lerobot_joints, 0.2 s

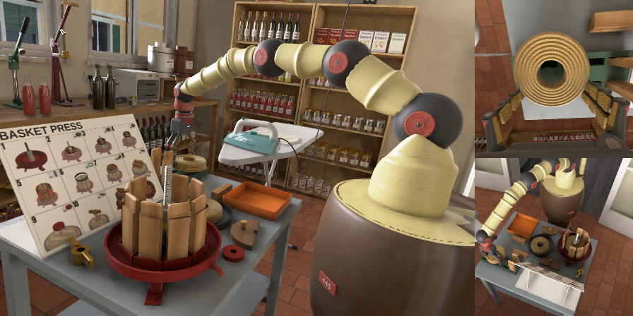R joints 62 62 17 37 0 63 -15, 410 -727 60, 0 0 -100, 73 68 0, 121. Torso joints 255. Base. Camera 644 466 460, -36 -89 -29, -93 34 11
{"j1.pos": 62.5, "j2.pos": 62.0, "j3.pos": 17.4, "j4.pos": 37.1, "j5.pos": 0.0, "j6.pos": 63.2, "j7.pos": -15.5, "grip.pos": 92, "t1.pos": 254.9, "forward.pos": 0.0, "left.pos": 0.0, "turn_left.pos": 0.0}

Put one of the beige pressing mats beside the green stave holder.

{"j1.pos": 62.4, "j2.pos": 62.6, "j3.pos": 17.4, "j4.pos": 36.8, "j5.pos": 0.0, "j6.pos": 62.9, "j7.pos": -15.5, "grip.pos": 85, "t1.pos": 255.1, "forward.pos": 0.0, "left.pos": -0.1, "turn_left.pos": 0.0}
